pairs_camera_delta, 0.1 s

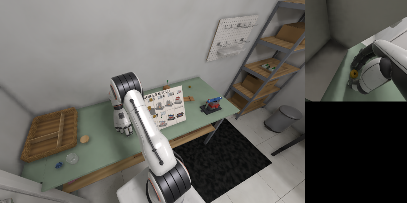R -190 218 941, 0 70 71, 37 66 -65, 42, tips 21 35 177, 34 98 178, 9 98 178, -14 57 94, -30 56 85. Base. Head -36 45. Camera 842, 0 -71 -71

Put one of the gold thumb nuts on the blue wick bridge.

position x=+0 y=+2 z=+1 rotation rx=-0.2 ry=+0.0 rz=+0.0 grip=-1 thumb thumb_x=+0 thumb_y=+3 thumb_z=+0 index index_x=+0 index_y=-2 index_z=+0 middle middle_x=-1 middle_y=-3 middle_z=+0 ring ring_x=+0 ring_y=+0 ring_z=+0 little little_x=+0 little_y=+0 little_z=+0 | base forward=+0 left=+0 turn_left=+0.0
